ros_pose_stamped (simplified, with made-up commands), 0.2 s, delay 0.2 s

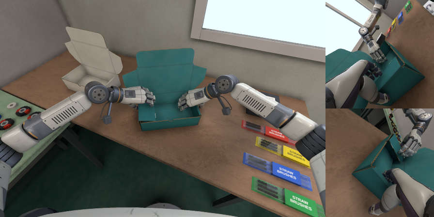R 586 -117 21, 35 3 -94, -17 98 -4, 84, tips 15 -3 125, 21 96 125, 4 96 125, -12 97 122, -28 97 106. L 543 107 75, 39 -23 -89, -11 95 -29, 57, tips 15 -5 125, 21 -75 126, 4 -78 125, -12 -74 122, -27 -76 109. Base. Head 3 50. Camera 124 3 563, 64 3 -77, 5 -100 0
right_pose: {position: {x: 0.5863, y: -0.1166, z: 0.0207}, orientation: {x: -0.088, y: 0.980, z: -0.003, w: 0.178}}
right_gripper: {position: 0.0840}
right_thumb: {thumb_x: 0.0146, thumb_y: -0.0030, thumb_z: 0.1246}
right_index: {index_x: 0.0210, index_y: 0.0962, index_z: 0.1255}
right_middle: {middle_x: 0.0037, middle_y: 0.0958, middle_z: 0.1254}
right_ring: {ring_x: -0.0124, ring_y: 0.0966, ring_z: 0.1219}
right_little: {little_x: -0.0278, little_y: 0.0970, little_z: 0.1060}
left_pose: {position: {x: 0.5431, y: 0.1072, z: 0.0745}, orientation: {x: -0.084, y: 0.969, z: -0.136, w: 0.191}}
left_gripper: {position: 0.0570}
left_thumb: {thumb_x: 0.0149, thumb_y: -0.0046, thumb_z: 0.1252}
left_index: {index_x: 0.0207, index_y: -0.0749, index_z: 0.1255}
left_middle: {middle_x: 0.0040, middle_y: -0.0784, middle_z: 0.1252}
left_ring: {ring_x: -0.0123, ring_y: -0.0741, ring_z: 0.1217}
left_little: {little_x: -0.0273, little_y: -0.0761, little_z: 0.1089}
base: {forward: 0.0000, left: 0.0000, turn_left: 0.000}
head: {pan: 0.051, tilt: 0.880}

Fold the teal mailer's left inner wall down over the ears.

right_pose: {position: {x: 0.5864, y: -0.1170, z: 0.0096}, orientation: {x: -0.091, y: 0.980, z: -0.018, w: 0.176}}
right_gripper: {position: 0.0856}
right_thumb: {thumb_x: 0.0147, thumb_y: -0.0028, thumb_z: 0.1246}
right_index: {index_x: 0.0247, index_y: 0.1000, index_z: 0.1247}
right_middle: {middle_x: 0.0036, middle_y: 0.0959, middle_z: 0.1254}
right_ring: {ring_x: -0.0123, ring_y: 0.0968, ring_z: 0.1218}
right_little: {little_x: -0.0279, little_y: 0.0973, little_z: 0.1066}
left_pose: {position: {x: 0.5476, y: 0.1055, z: 0.0615}, orientation: {x: -0.102, y: 0.977, z: -0.049, w: 0.180}}
left_gripper: {position: 0.0364}
left_thumb: {thumb_x: 0.0157, thumb_y: -0.0104, thumb_z: 0.1253}
left_index: {index_x: 0.0207, index_y: -0.0692, index_z: 0.1255}
left_middle: {middle_x: 0.0040, middle_y: -0.0732, middle_z: 0.1251}
left_ring: {ring_x: -0.0123, ring_y: -0.0689, ring_z: 0.1217}
left_little: {little_x: -0.0272, little_y: -0.0709, little_z: 0.1089}
base: {forward: 0.0001, left: 0.0000, turn_left: 0.000}
head: {pan: 0.054, tilt: 0.879}
